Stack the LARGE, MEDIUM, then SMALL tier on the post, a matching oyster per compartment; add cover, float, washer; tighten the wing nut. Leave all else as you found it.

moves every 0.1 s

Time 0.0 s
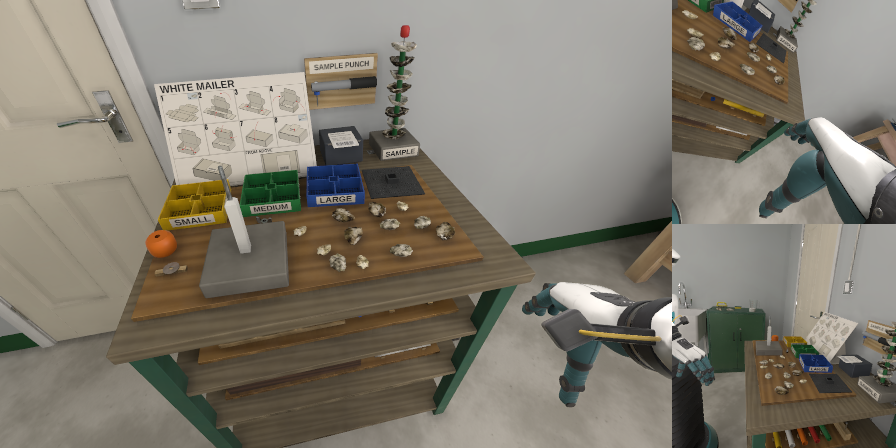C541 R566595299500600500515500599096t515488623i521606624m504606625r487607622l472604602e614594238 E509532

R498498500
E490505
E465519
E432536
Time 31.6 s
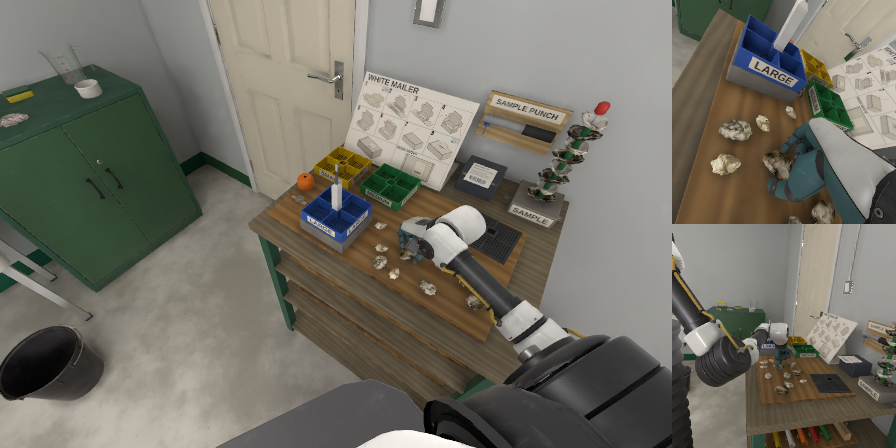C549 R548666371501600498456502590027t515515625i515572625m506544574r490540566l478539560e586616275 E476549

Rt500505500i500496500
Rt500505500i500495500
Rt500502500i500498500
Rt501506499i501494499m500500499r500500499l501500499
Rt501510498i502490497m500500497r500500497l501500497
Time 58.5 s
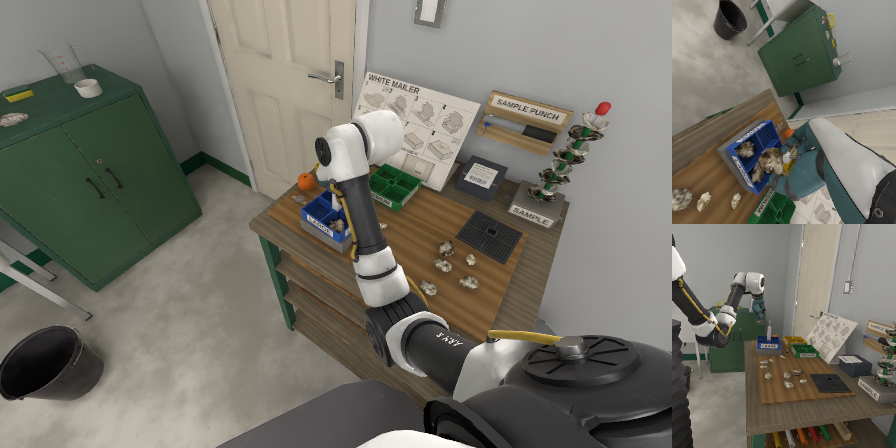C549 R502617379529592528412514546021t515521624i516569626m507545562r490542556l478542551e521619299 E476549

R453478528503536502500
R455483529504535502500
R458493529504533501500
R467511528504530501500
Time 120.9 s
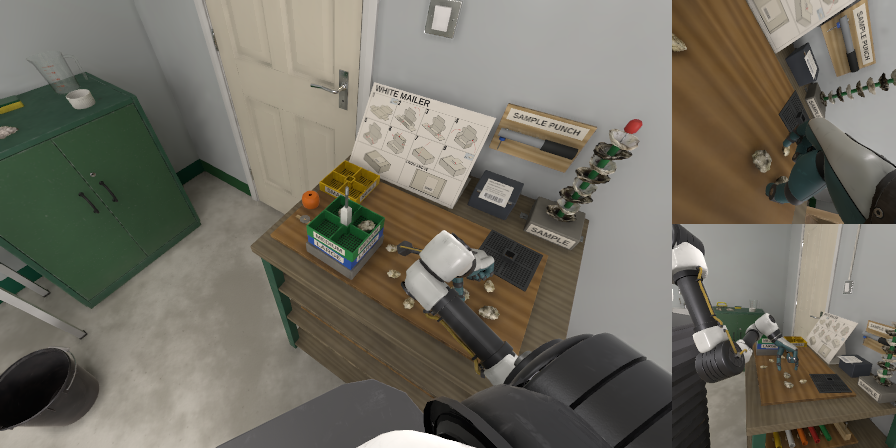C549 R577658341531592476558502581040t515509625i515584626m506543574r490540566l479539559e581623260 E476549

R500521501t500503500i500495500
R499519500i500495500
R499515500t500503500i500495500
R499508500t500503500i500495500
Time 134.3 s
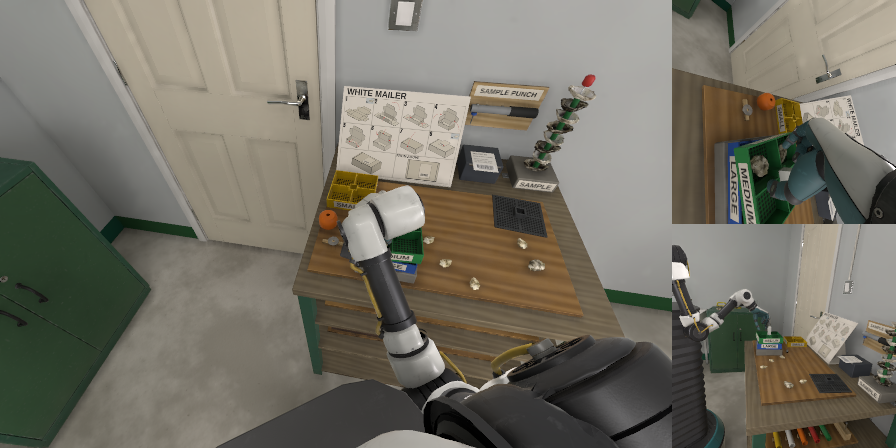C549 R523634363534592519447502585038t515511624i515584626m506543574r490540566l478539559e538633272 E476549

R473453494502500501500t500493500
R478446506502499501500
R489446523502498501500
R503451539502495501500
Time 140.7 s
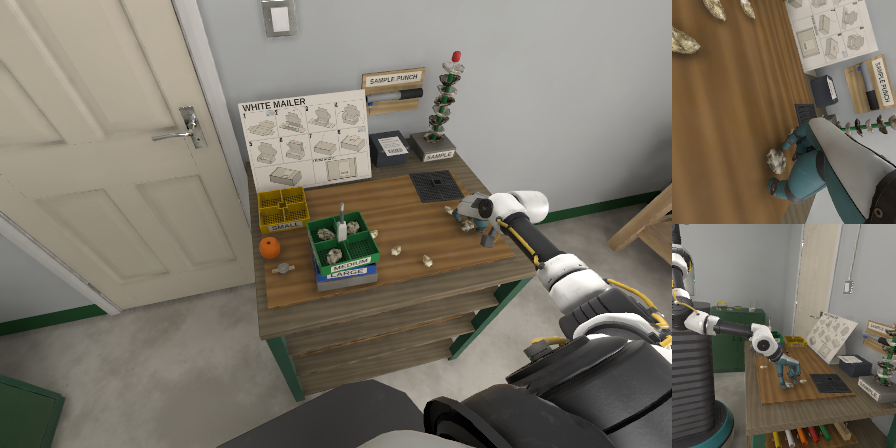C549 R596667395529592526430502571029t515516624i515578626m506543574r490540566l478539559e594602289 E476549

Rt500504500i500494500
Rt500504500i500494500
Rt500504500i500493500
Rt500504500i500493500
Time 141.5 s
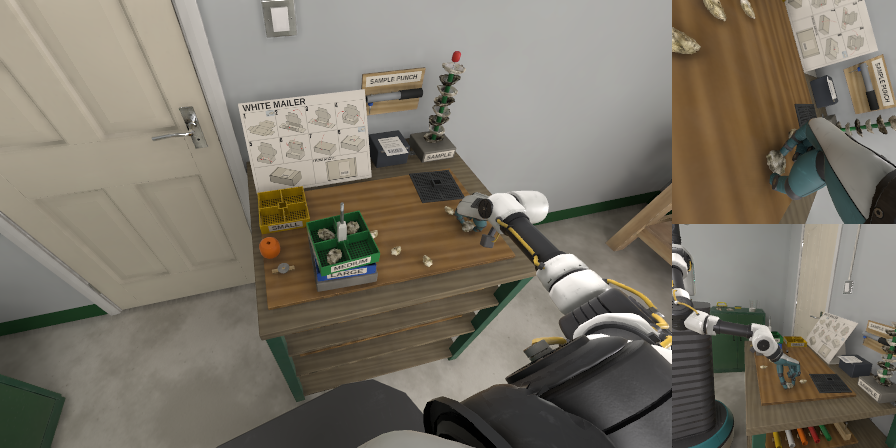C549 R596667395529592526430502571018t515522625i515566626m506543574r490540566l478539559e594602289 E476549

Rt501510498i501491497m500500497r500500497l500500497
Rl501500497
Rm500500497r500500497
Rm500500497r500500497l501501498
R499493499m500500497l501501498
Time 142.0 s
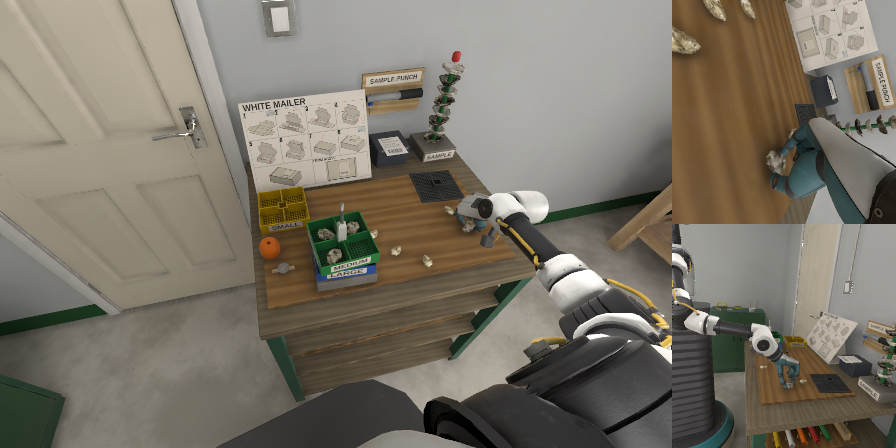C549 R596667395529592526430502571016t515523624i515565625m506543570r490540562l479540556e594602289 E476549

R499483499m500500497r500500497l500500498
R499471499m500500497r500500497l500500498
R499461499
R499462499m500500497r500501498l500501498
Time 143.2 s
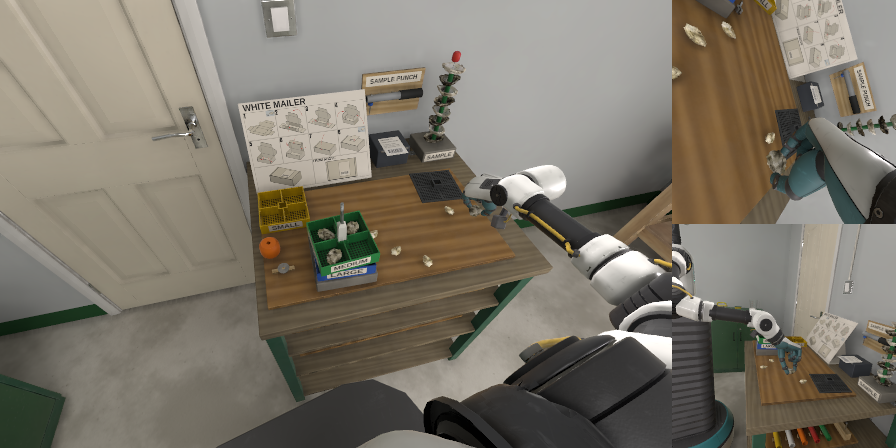C549 R596650395529592526430502571017t514523624i515566625m506545563r490542556l478542551e603590288 E476549

B490493523
B483488540
B478483555
B474479565
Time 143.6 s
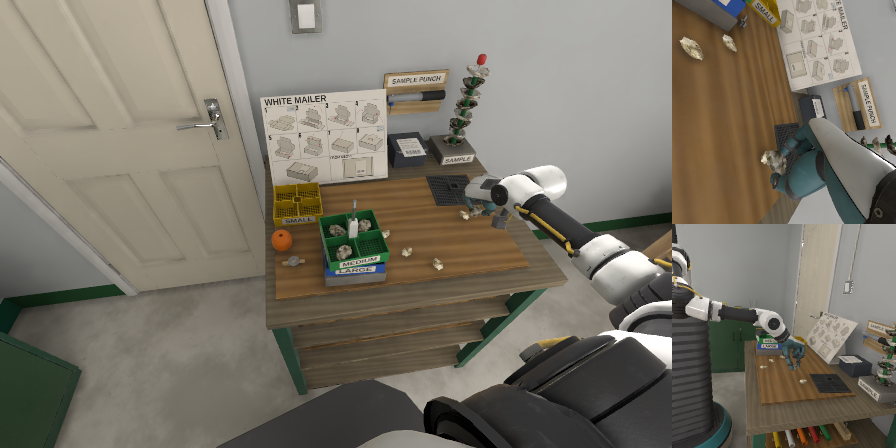C549 R596650395529592526430502571017t514523624i515566625m506545562r490542556l478542551e604590288 E476549

B471477570
B471477571
B473479567
B477481559
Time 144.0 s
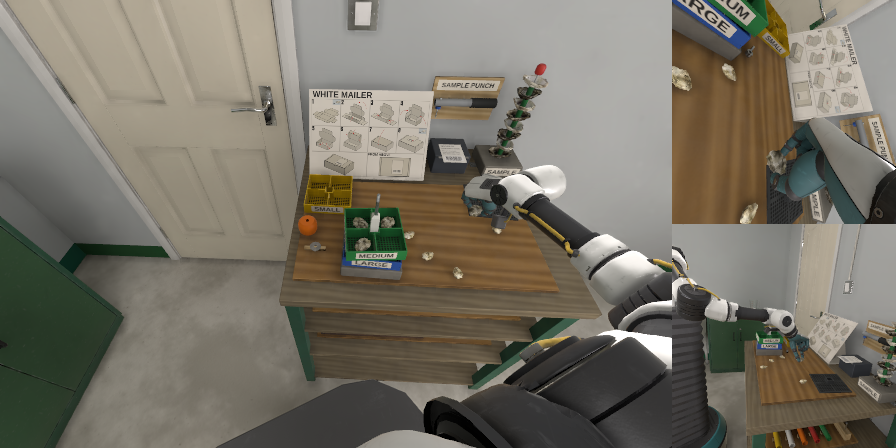C549 R595650396528592526430501571017t514523624i515566625m506545562r490542556l478542551e602590289 E476549

B481485547
B487490532
B494496514
R497498500
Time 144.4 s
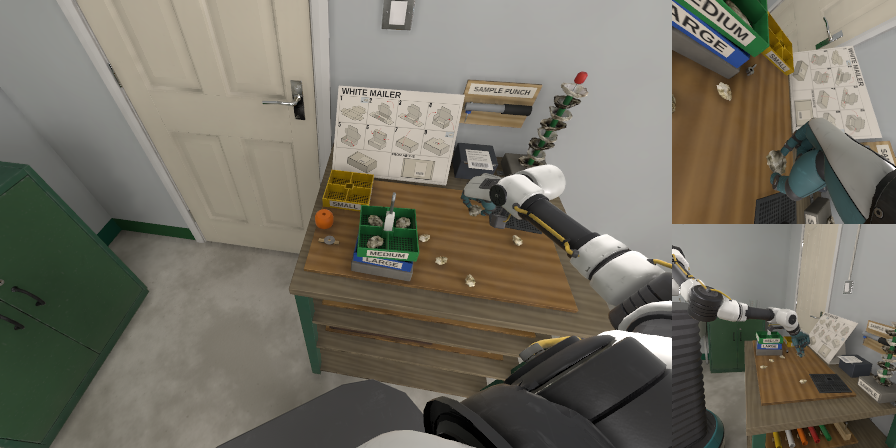C549 R595650396528592526430501571017t514523624i515566625m506545562r490542556l478542551e602590288 E476549

hold
hold
hold
hold
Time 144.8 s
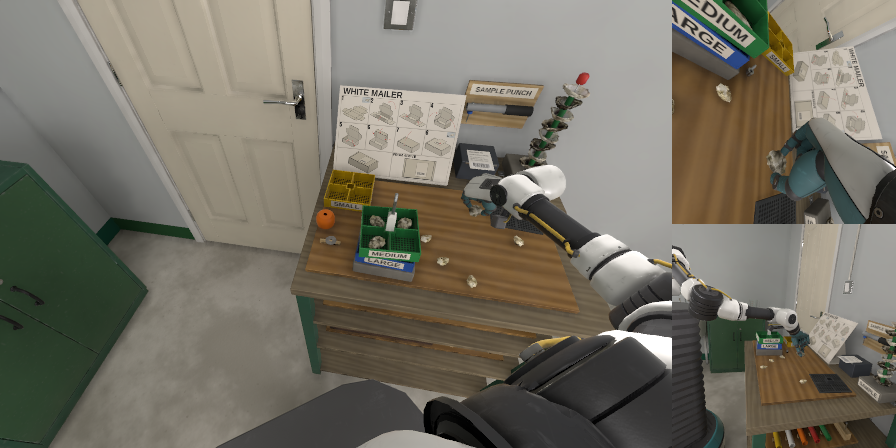C549 R596650395529592526430502571017t514523624i515566625m506545562r490542556l478542551e604590288 E476549

hold
hold
hold
R497483499500496500500
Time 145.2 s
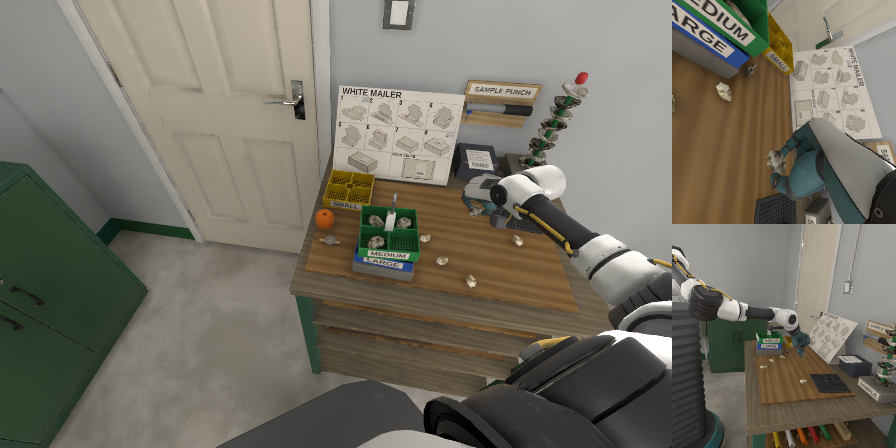C549 R596650396529592526430502571017t514523624i515566625m506545562r490542556l478542551e603590288 E476549

R494468499500490500500
R486454498500483500500
R475453496500477500500
R461459496500471500500
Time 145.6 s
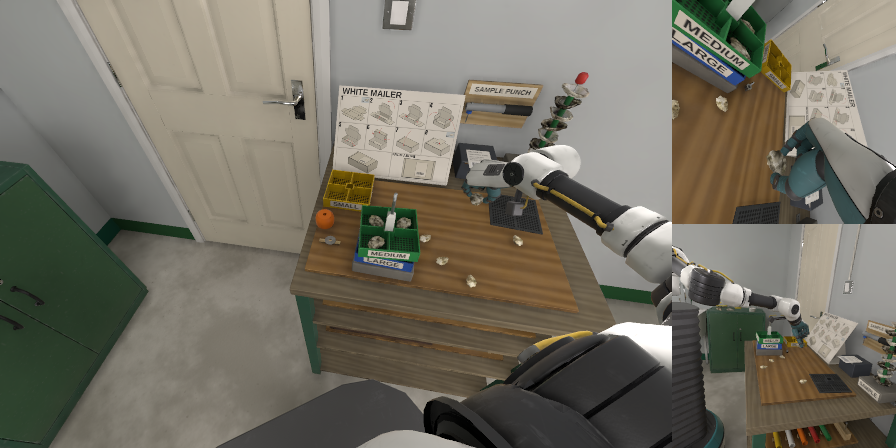C549 R591637395523592531417502556017t514523624i515566625m506545562r490542556l478542551e609574290 E476549

R450469496500467500500
R444480494500464500500
R443487491500464500500
R446491485500464500500
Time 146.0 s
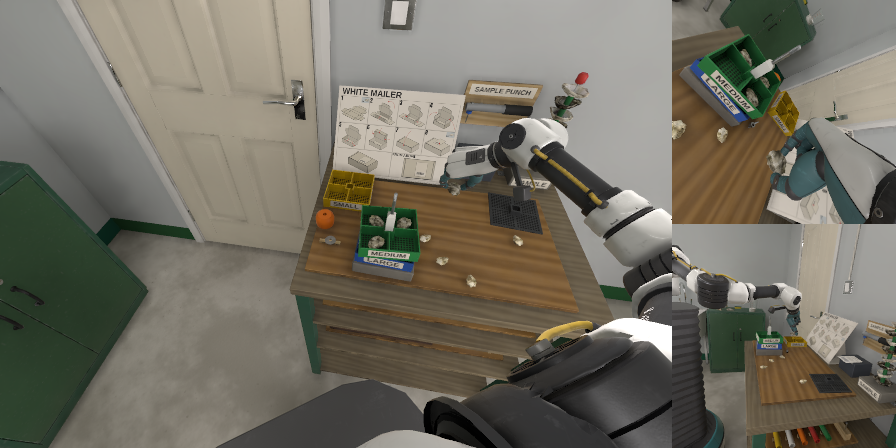C549 R571628394508592539401502515017t514523624i515566625m506545562r490542556l478542551e603581295 E476549

R449491478500464500500
R456490466500463500500
R462490456499464500500
R469492446499466500500
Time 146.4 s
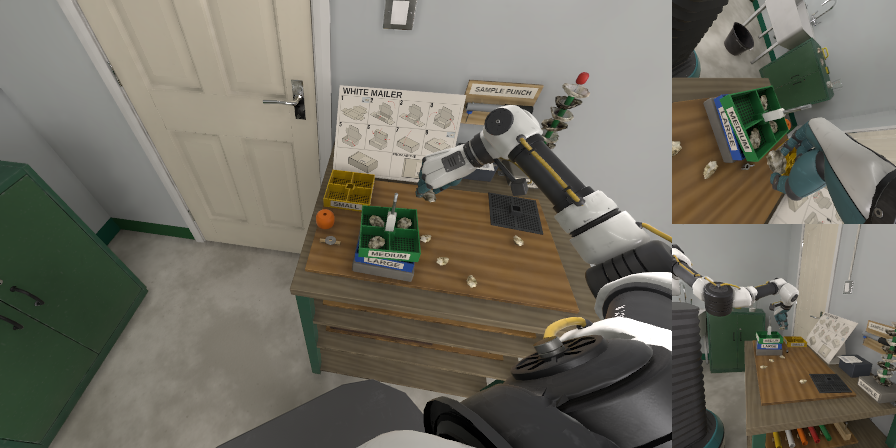C549 R553625382489592538405503468017t514523624i515566625m506545562r490542556l478542551e599586298 E476549

R473497441499469500500
R476507448499477500500
R477519461499485501500
R481529481499493501500
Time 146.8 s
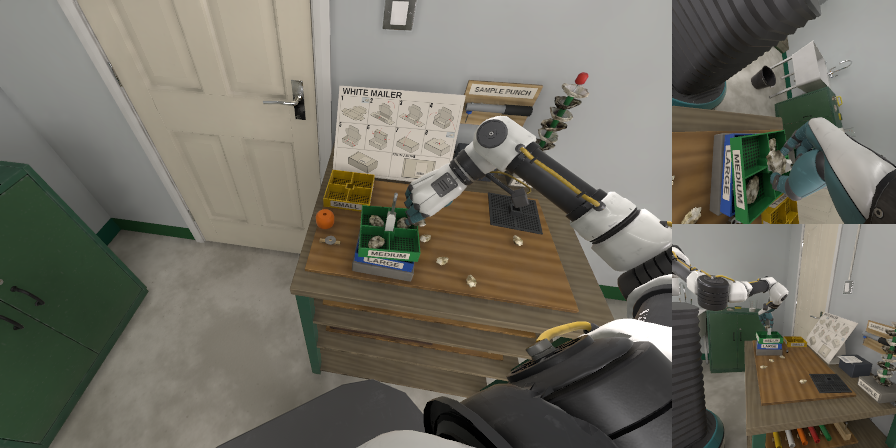C549 R543627364478592533421503439017t514523624i515566625m506545562r490542556l478542551e604582294 E476549

R486531496
R492522503t502509498r500501499
hold
hold
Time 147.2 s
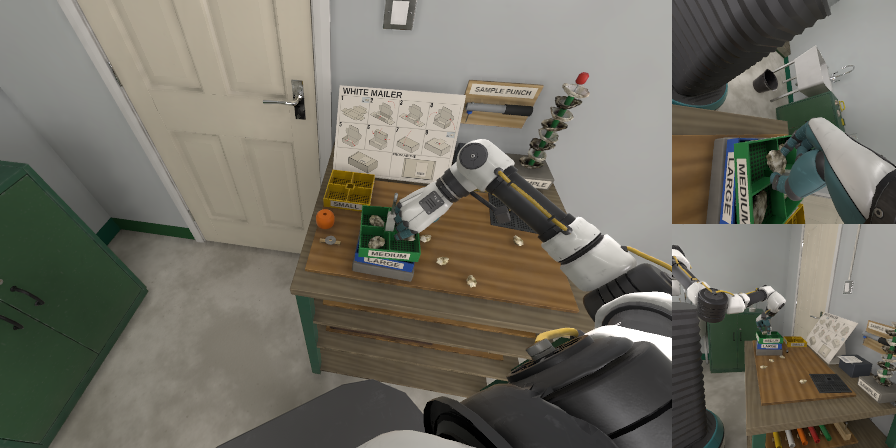C549 R539636363476592531422501437017t515523624i515566625m506545562r490543556l478542551e599592293 E476549

hold
hold
hold
hold
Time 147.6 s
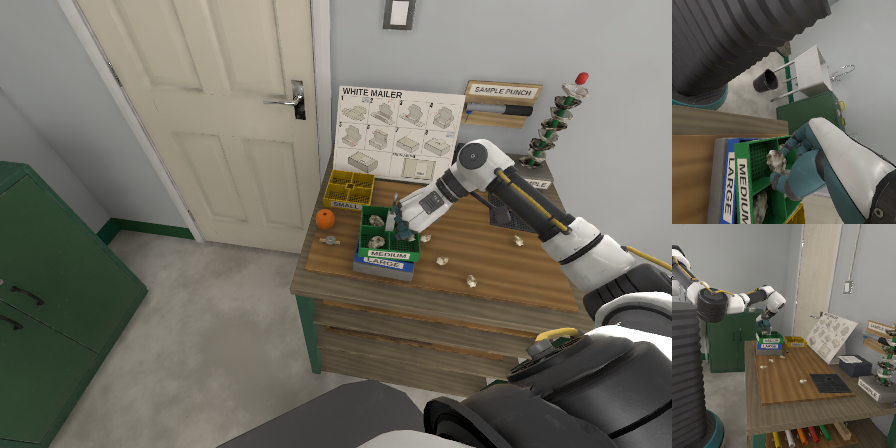C549 R539636363476592532422502437017t515523624i515566625m506545562r490543556l478542551e599592293 E476549

R499504501
R500509503
R499513503
R500514502500500499500
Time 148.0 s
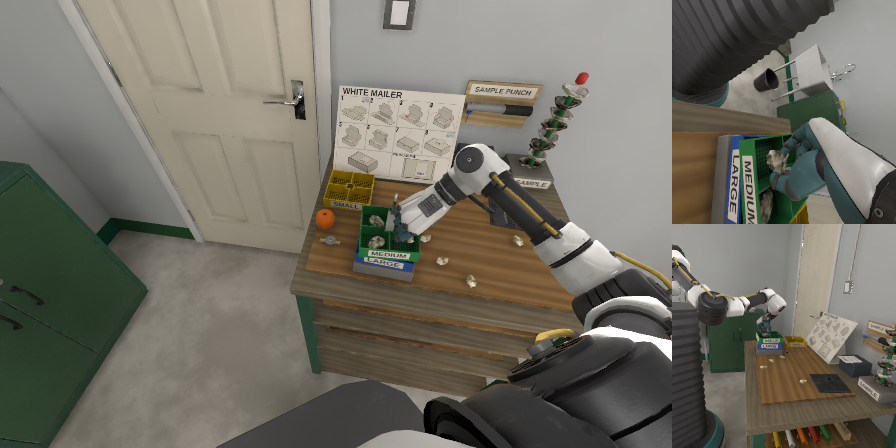C549 R540639364476592532422502437017t515523624i515566625m506545562r490543556l478542551e597595293 E476549

R499515501
R499514500
R499513499t500509498
R500510499
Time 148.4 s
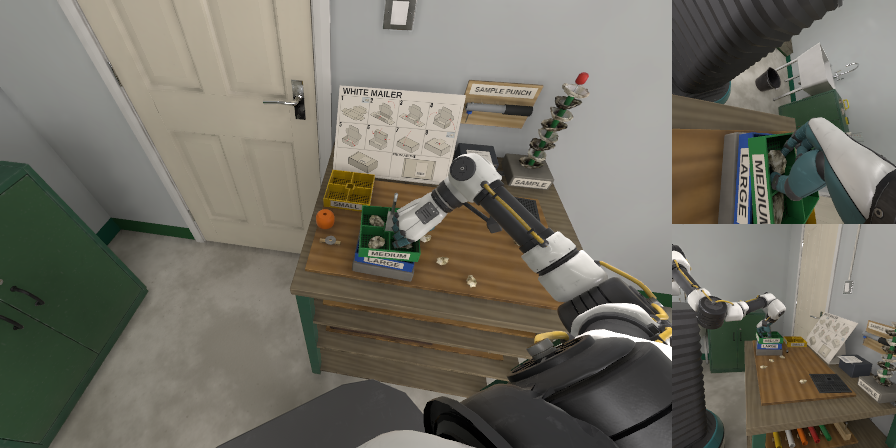C549 R540645364477592531422502437017t515523624i515566625m506545562r490543556l478542551e594600293 E476549

R499506499
hold
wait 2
Rt500504499i501495499
Rt499500500i500499500
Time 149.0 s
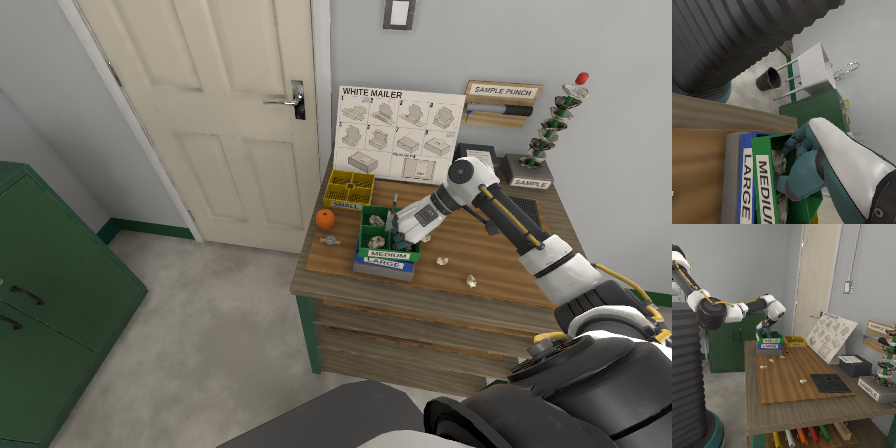C549 R540647364477592532422502437017t515523624i515566626m506545562r490543556l478542551e593601292 E476549

Rt500498500i500502500
Rt500497500i500503500
Rt500497500
hold
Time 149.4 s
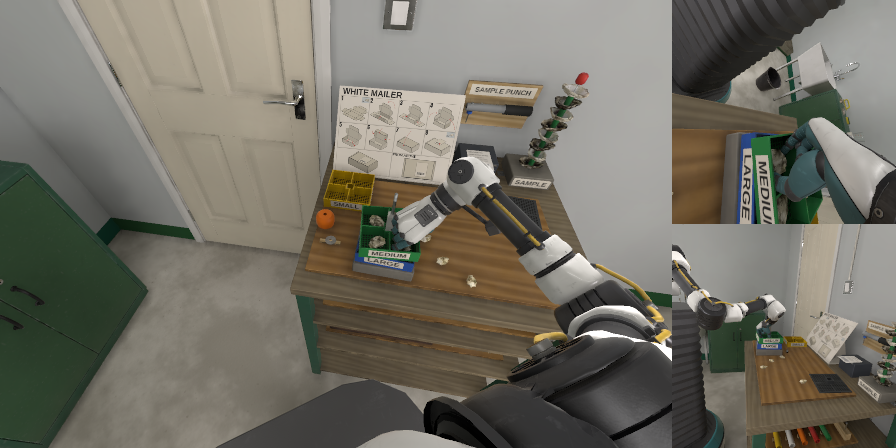C549 R540647364477592532422502437020t515523624i515569626m506545562r490543556l478542551e593601292 E476549

Rt500497500
Rt500496500
R500498500
R500497500t499495500
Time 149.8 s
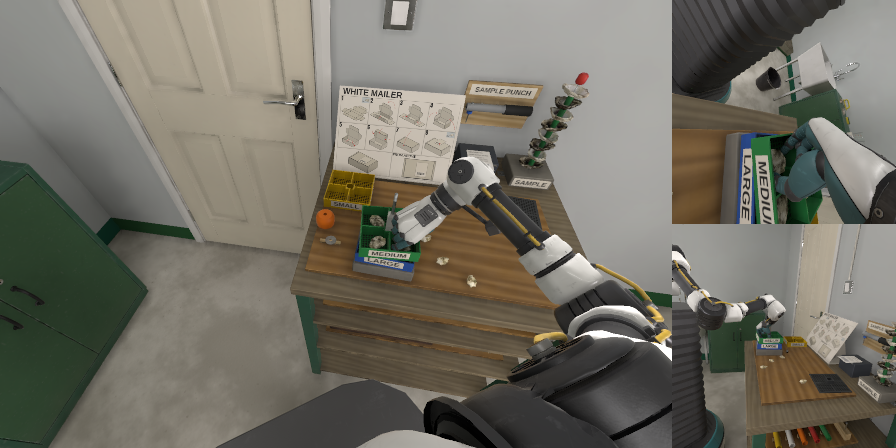C549 R540647364477592532422502437020t516522624i515569626m506545562r490543556l478542551e593601292 E476549

R500492500t499494501
R500483500
R500477499t499495500
R500474499t498495500
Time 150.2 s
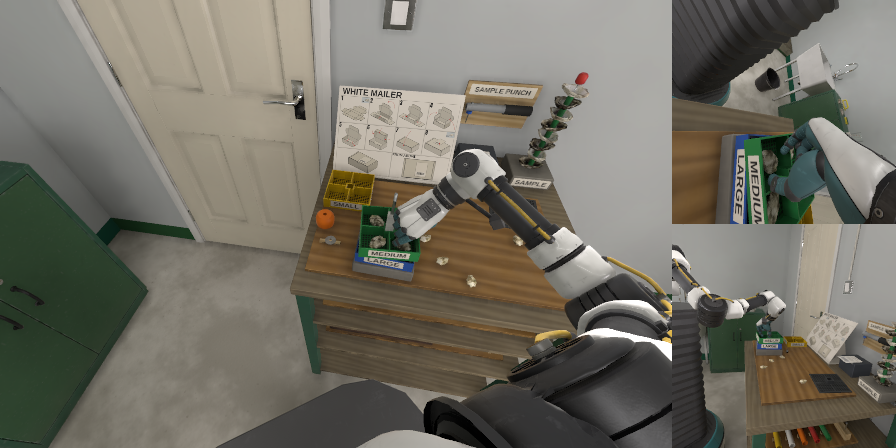C549 R540641364477592532422502437023t516519624i515569626m506545562r490543556l478542551e595598293 E476549

R500479498
Rt499501500i500503500m500499502r500499502l500499501
Rt500505500m500499507r500498504l500499504
R499498499t500506500i500502500m500499508r500497504l501498506
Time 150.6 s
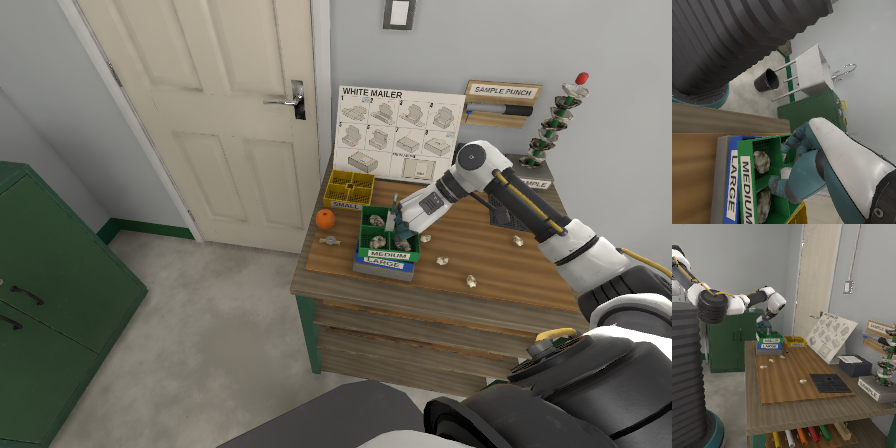C549 R540637364477592532422502437025t515518624i515571626m506544565r490542557l478541552e598594293 E476549

Rm500499507r500499506l500500504
Rm500500502r500500503l500500502
Rm500500502r500500502l500500502
Rm500500502r500500502
hold
Rm500500502l501500502
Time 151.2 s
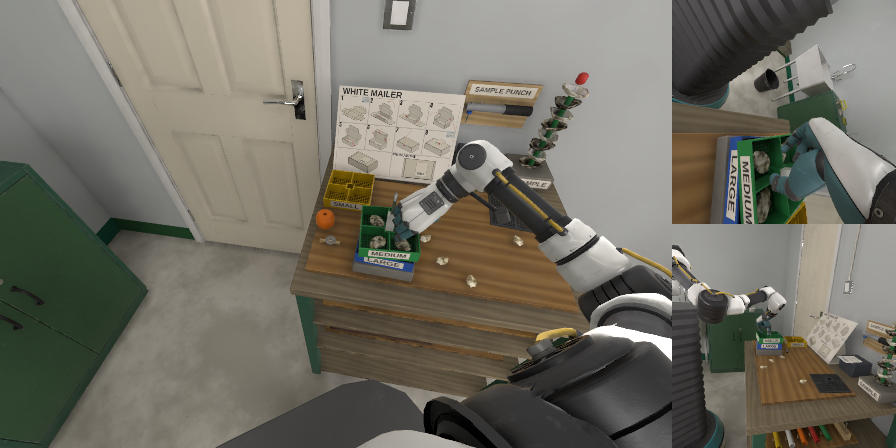C549 R540637364477592532422502437021t515522624i515572626m506543573r490540564l478540558e598593293 E476549

Rt500496501i501505501m500500505r500500501
Rt500486502i502515502m499505524
Rt500475501i505525501m497528545r500500501l500499501
Rt500471498i506527498m498552546r500500501
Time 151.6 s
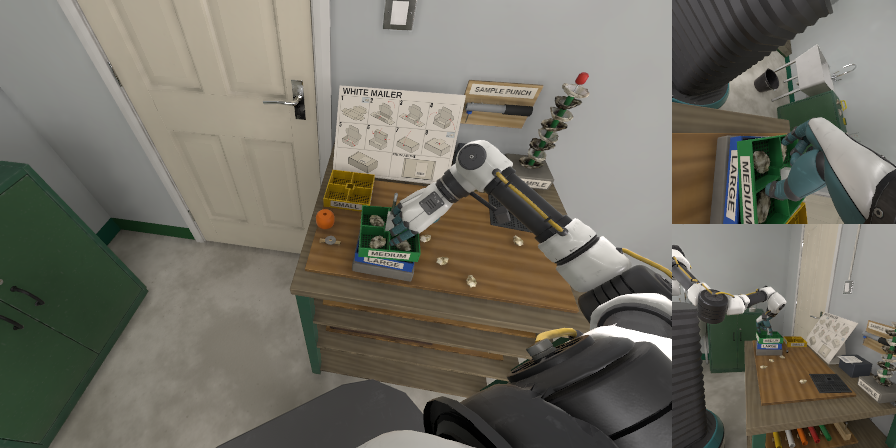C549 R540637364477592532422502437056t515504626i518593628m504556609r490540565l479539559e598593293 E476549

Rt501479497i506519497m498552528r500500501
Ri504509497m503538507
Rt500496499m503519500
hold
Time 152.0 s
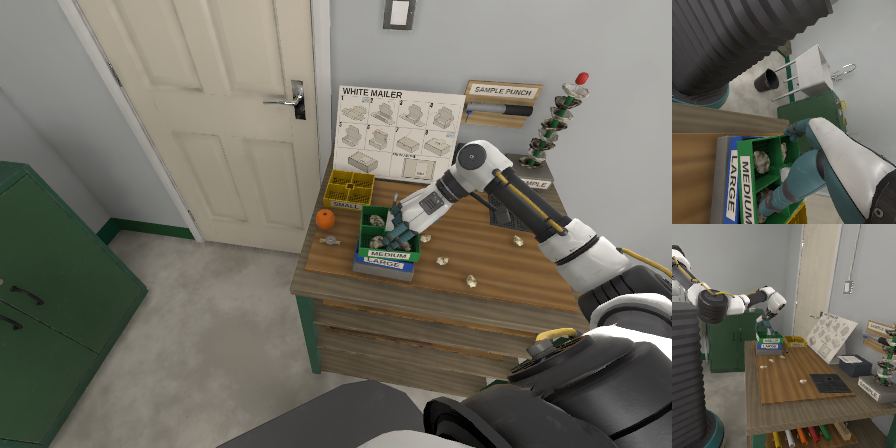C549 R540637364477592532422502437096t515488623i523606624m506605626r490540566l478539560e598593293 E476549

R500497499m501503500
R501485498
R503469496
R505450494
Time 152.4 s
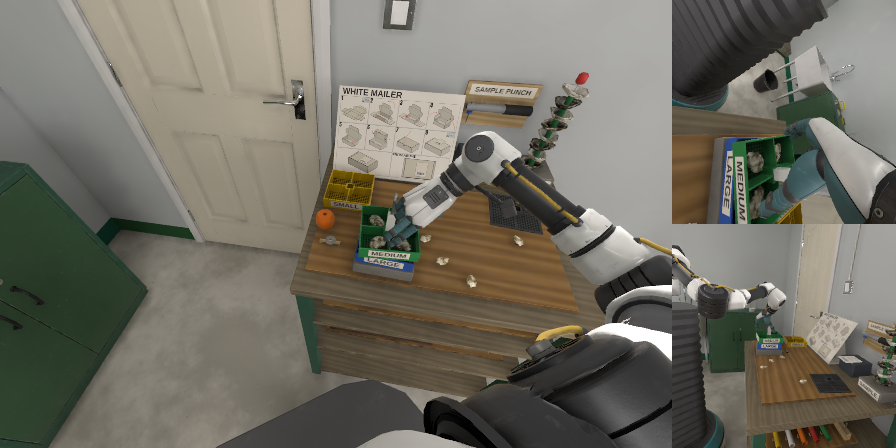C549 R541630363477592532422502437096t515488623i523606624m506606626r490540566l478539560e601588294 E476549

R506438494
R503431498
R499432504500503499500
R493440514499513498500
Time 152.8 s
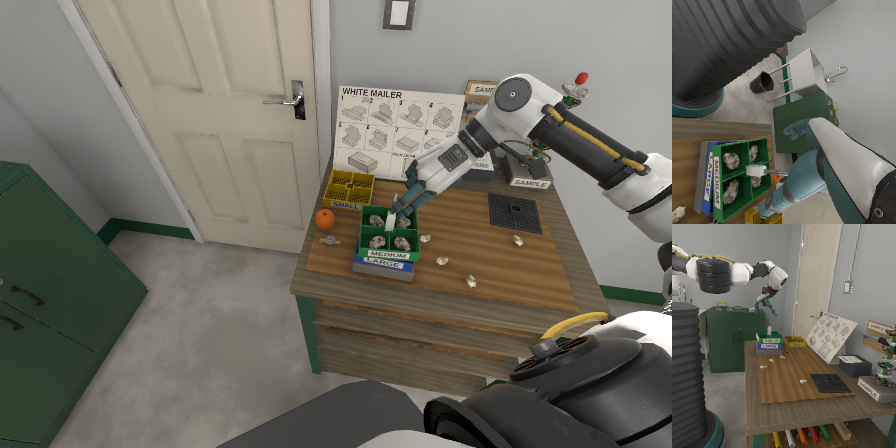C549 R542608363478592532422503438096t515488623i523606624m506606626r490540566l478539560e607567296 E476549

R488451523497525497500
R483465530495532497500
R481477532495535498500
R480486532495535498500
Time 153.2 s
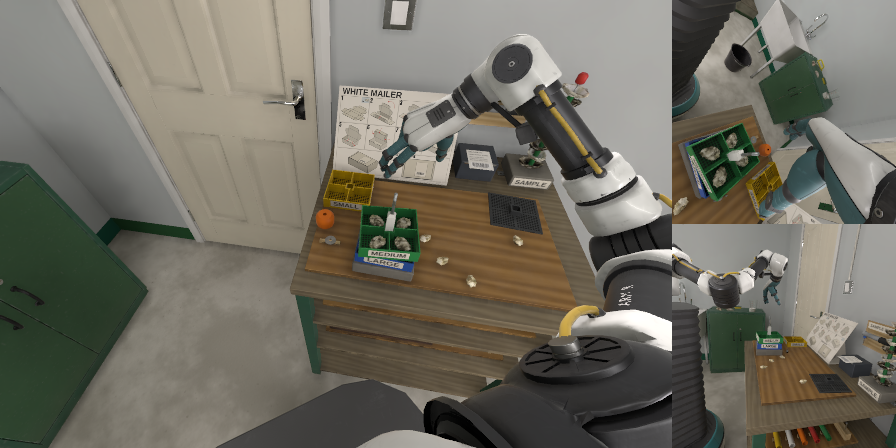C549 R538593374495595532403503476096t515488623i523606624m506606626r490540566l478539560e598579304 E476549

R482490531495536498500
R483493529495535499500
R484496529495535500500
R485499528495535501500
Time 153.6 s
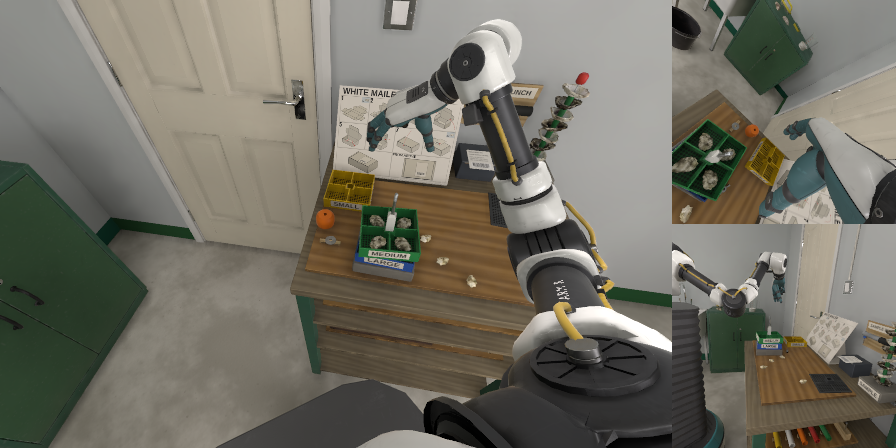C549 R532591385508597524402503521096t515488623i523606624m506606626r490540566l478539560e578592314 E476549

R486501527495536501500
R487503527495536502500
R488505526495535502500
R488507526496535502500
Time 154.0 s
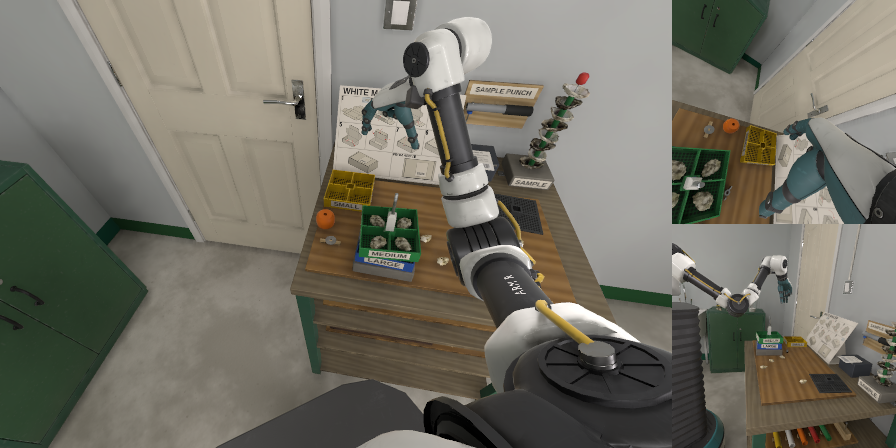C549 R528592395513599511422503562096t515488623i523606624m506606626r490540566l478539560e557597320 E476549

R489508526497535503500
R489510526497535504500
R489512526498535504500
R489516525498535504500
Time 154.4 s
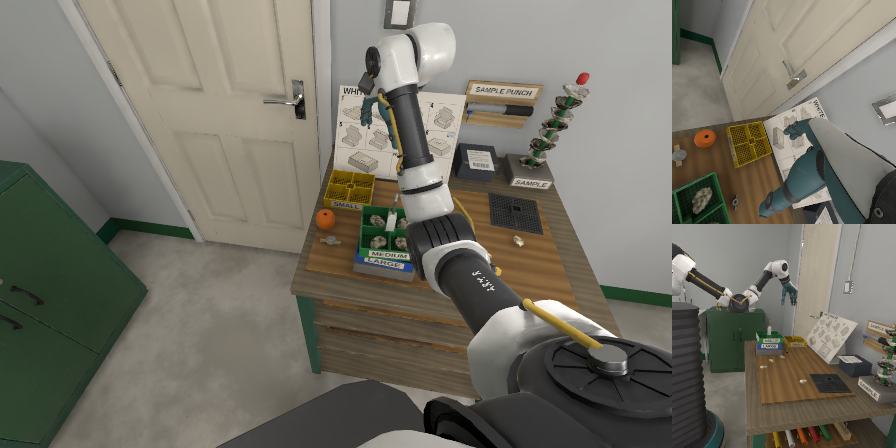C549 R524596405510600501458503591096t515488623i523606624m506606626r490540566l478539560e541597323 E476549

R490520524499535504500
R491526523500535504500
R491533521501534504500
R492544519501530504500
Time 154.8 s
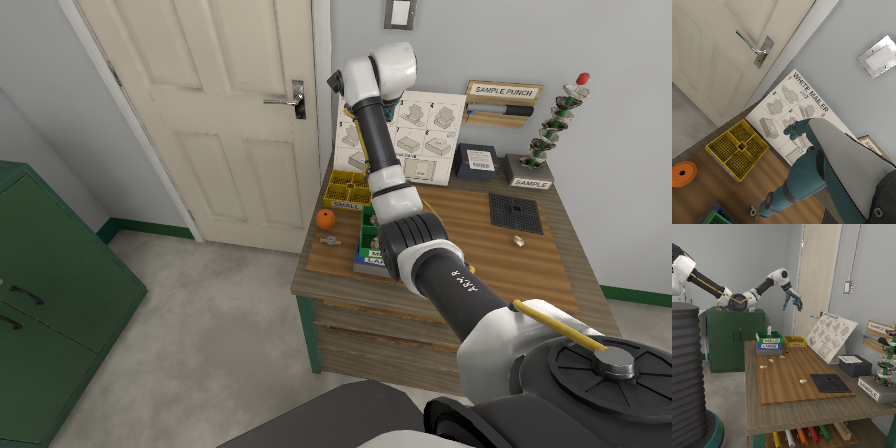C549 R521606414502600498502502600096t515488623i523606624m506606626r490540566l478539560e530597323 E476549

R492554517502525503500
R494563514502515501500
R495568509
R497570504
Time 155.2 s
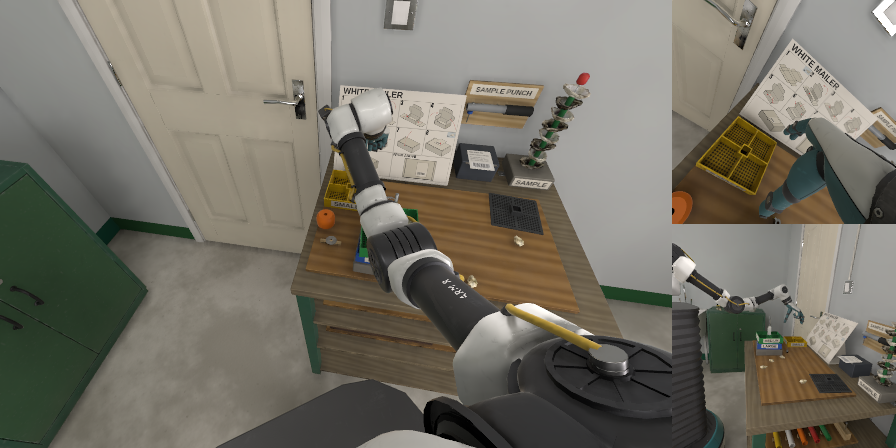C549 R519630420500600499519501598096t515488623i523606624m506606626r490540566l478539560e526600320 E476549

R498569501501500500500
R499560499
R500547498
R500526497
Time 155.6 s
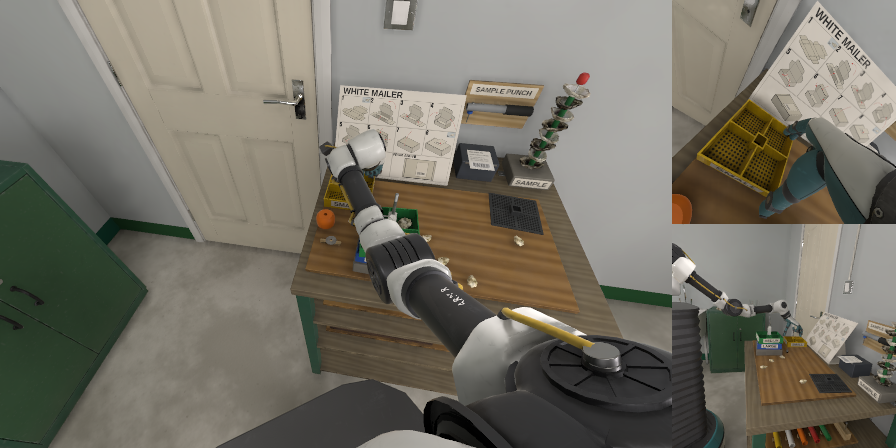C549 R518650420499600499519501598096t515488623i523606624m506606626r490540566l478539560e525604317 E476549

hold
R499500498
hold
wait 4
R500497498
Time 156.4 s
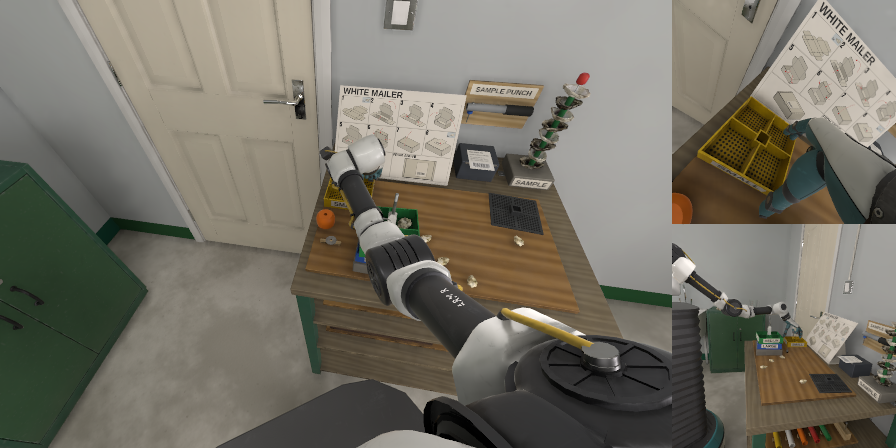C549 R518653420500600500519500598096t515488623i523606624m506606626r490540566l478539560e525604316 E476549

hold
hold
R500498498
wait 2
R499505499t500504502i500490502m500495500
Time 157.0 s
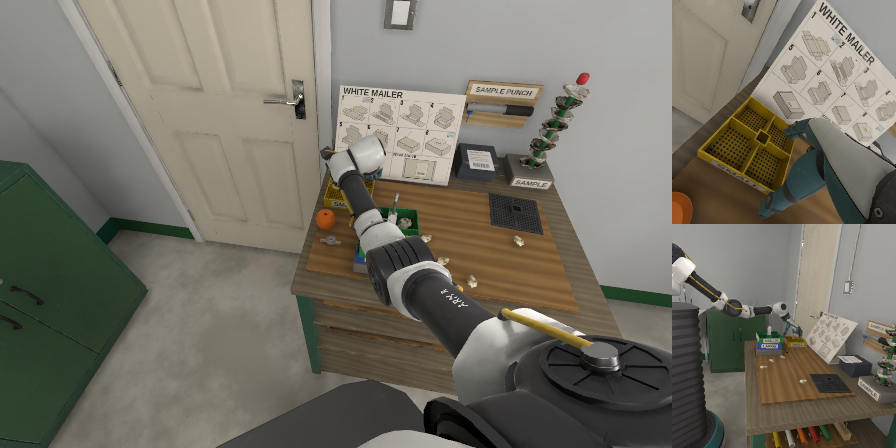C549 R519653420500600500519500598096t515488623i523606624m506606626r490540566l478539560e525605316 E476549

R499513499
R499520498t500505501
R499521498t500506501i500495500m500496500
R499519498m500496500
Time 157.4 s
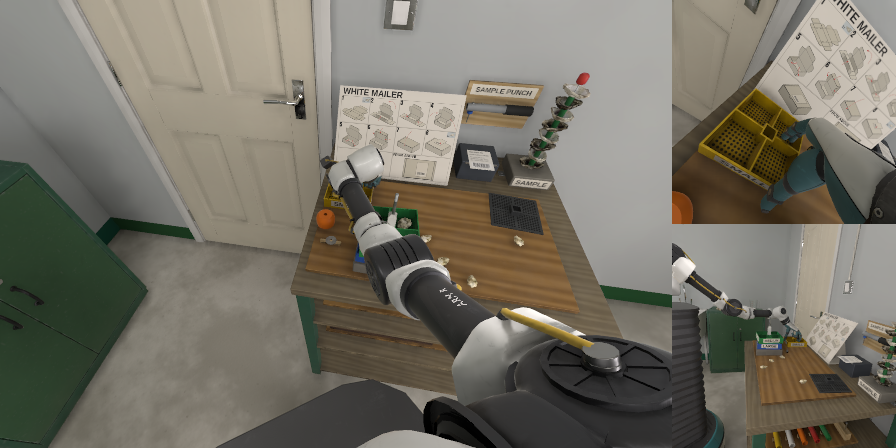C549 R518661420500600500519501598088t515494624i523594626m506600626r490540566l478539560e525604316 E476549

R499514499i500497500m500496500
R499507499i501496500m500496500
Rm500496500
Ri500496500m500495500
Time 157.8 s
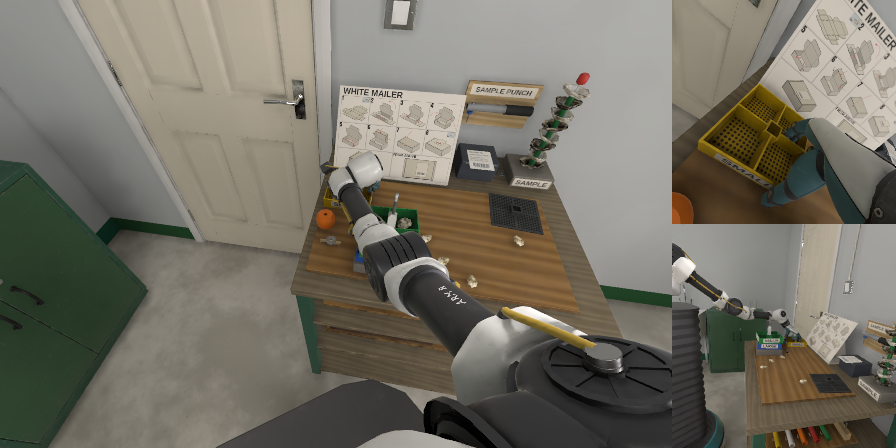C549 R518664420500600500519500598080t515497625i524590626m506595626r490540566l478539560e524603317 E476549

Rt500494499i500496500m500495500
Ri500496500m500495500
Ri500496500m500495500
Ri500496500m500495500
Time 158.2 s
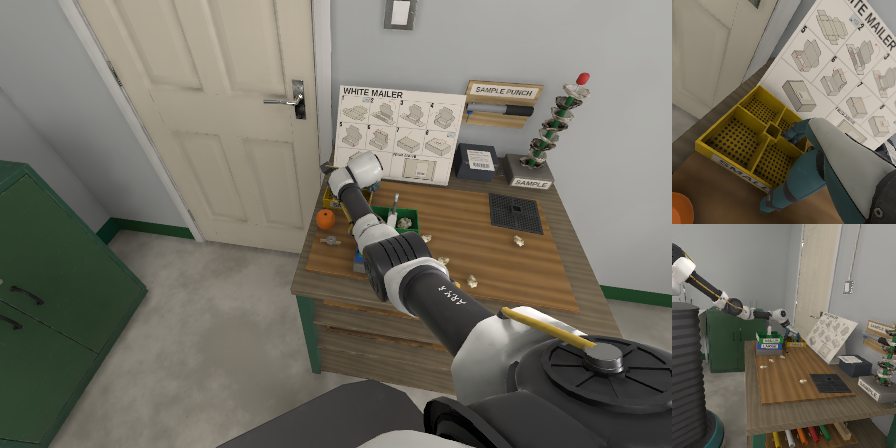C549 R518664420500600500519500598081t515491624i524586626m506589626r490540566l478539560e524603317 E476549

Ri500496500m500495500
Ri500495500m500495500
Ri500495500m500495500
Ri500495500m500495500
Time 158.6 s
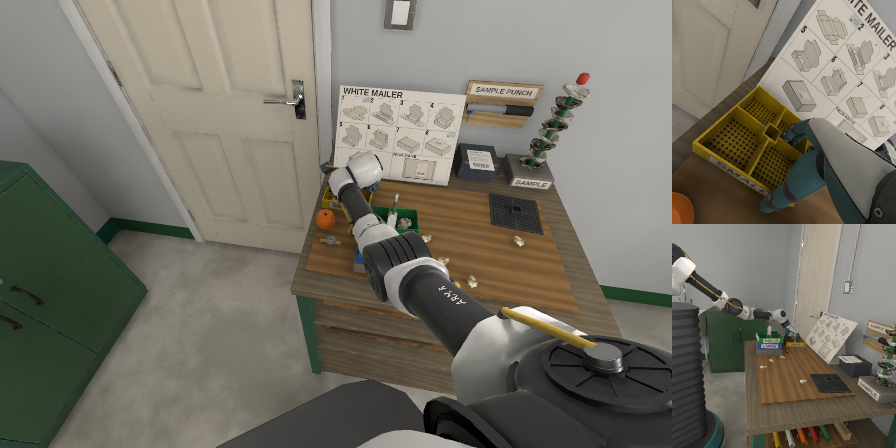C549 R518664420500600500519500598076t515491624i524581626m506583626r490540566l478539560e524603317 E476549

Ri500501500m500495500
R500498498m500495500
Rm500498500
Rt500514503i499493500m500495499r500500499l501500499
Rt500527504i499487499m500489497r500500497l501500497
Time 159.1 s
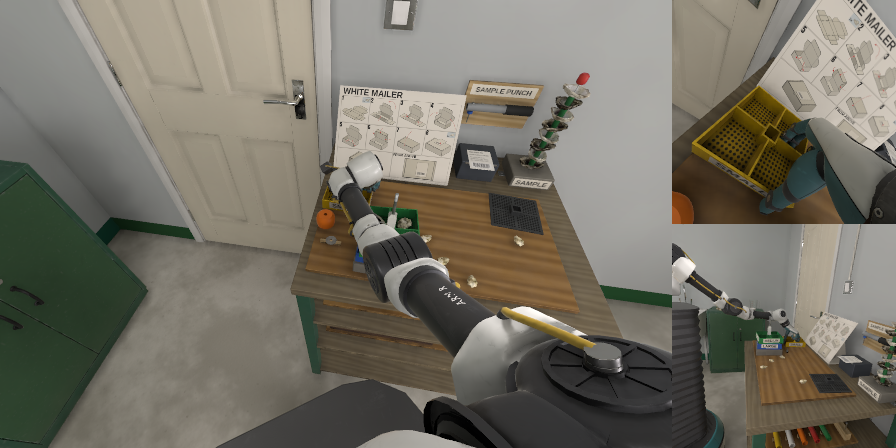C549 R518664420500600500519500598074t515492624i524581626m506580626r490540565l479539560e524603317 E476549

Rt501537502i499483497m500484495
Rt501534502r500500497l501500497
Ri499483497m499482495r500500497l501500497
Rt500530501i498481497
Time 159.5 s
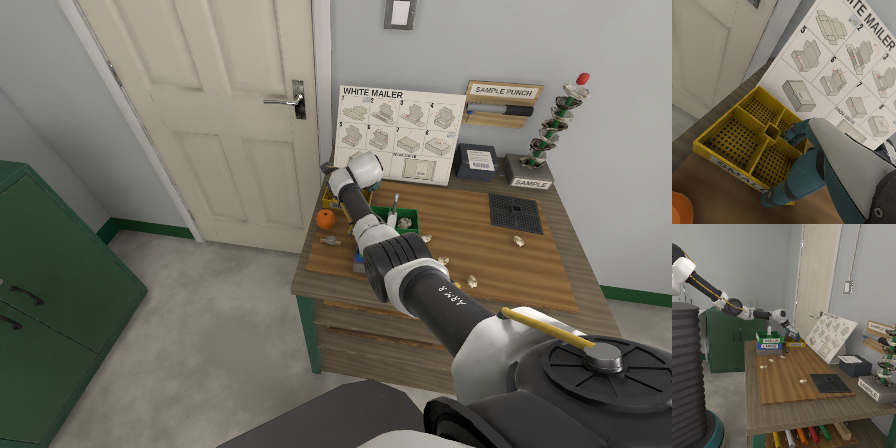C549 R518664420500600500519500598069t515497625i524581625m507581626r490540562l479539556e524603317 E476549

Rr500500497l500500498
Rr500500497l500500498
R499496498
R499483498
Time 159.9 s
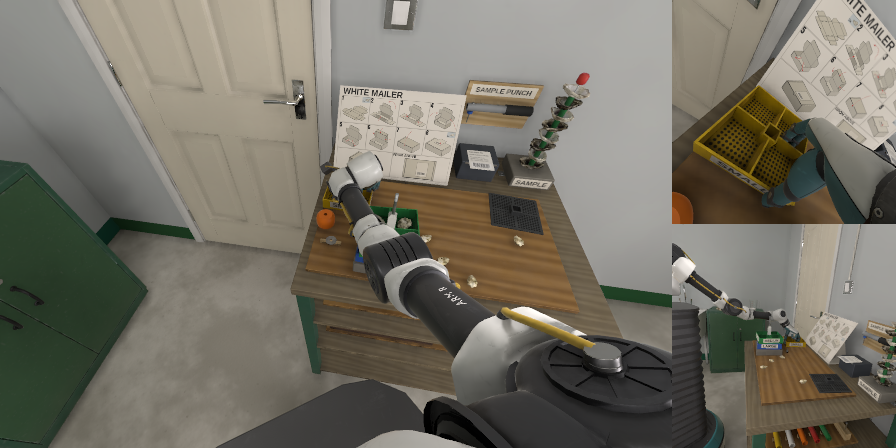C549 R518664420500600500519500598068t515497625i524581625m506581626r491540558l479539553e524604317 E476549

R500468498500498500500t501529501r499501499l500501499
R501454493500493500500
R502449486500487500500
R503445481500480501500i499482497r500501499l500501499
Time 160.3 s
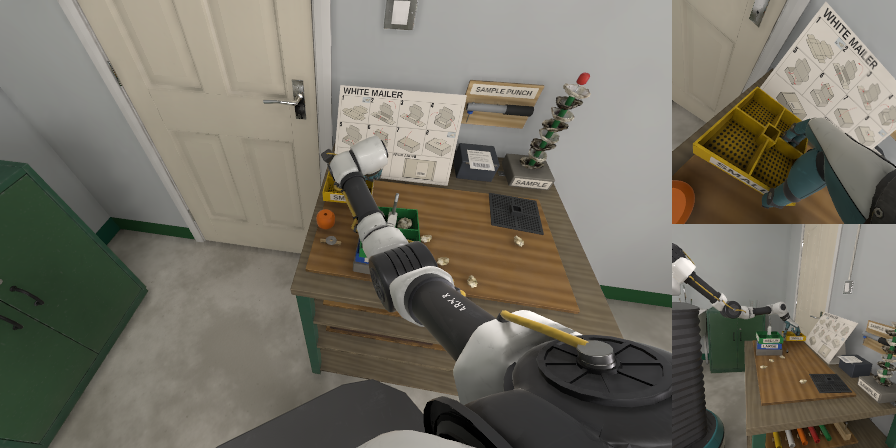C549 R519650418500600500511500599068t515497625i524581626m506580626r490541558l479540552e528607314 E476549

R504441477501472501500
R505438474501467502500
R505440473500464502500r500501499l500501499
R505442475500463502500
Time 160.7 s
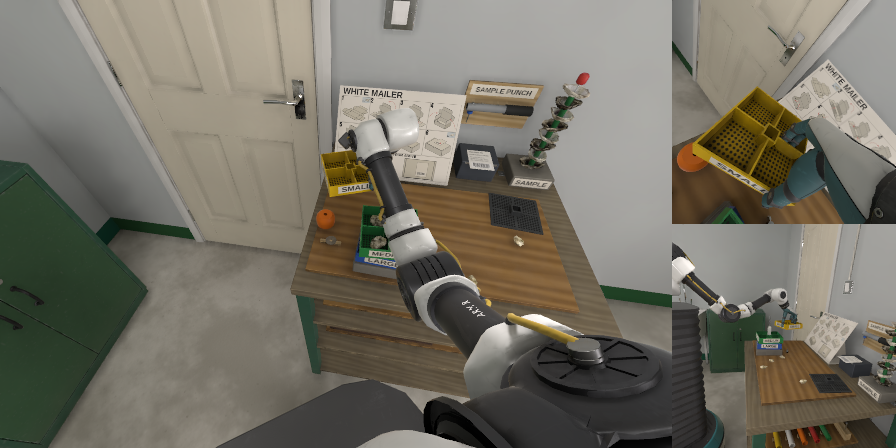C549 R520631410499600501478499598068t515497625i524581626m506580626r490541557l478541552e540610313 E476549

R505445475499463502500
R507446474499463502500
R510448472498464502500
R515452469498465501500
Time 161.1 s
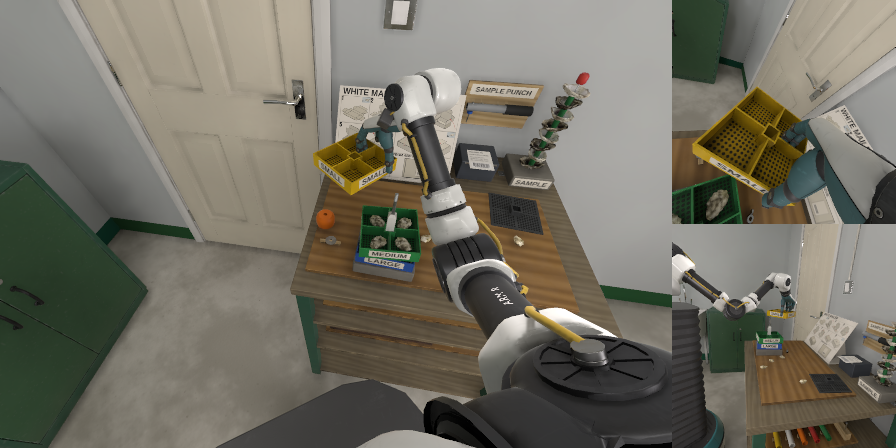C549 R523609400497600498431499573068t515497625i524581626m506580626r490542556l478542551e554602317 E476549

R521459466498466501500
R528470464498469501500
R535486463498472501500
R538501466498476501500
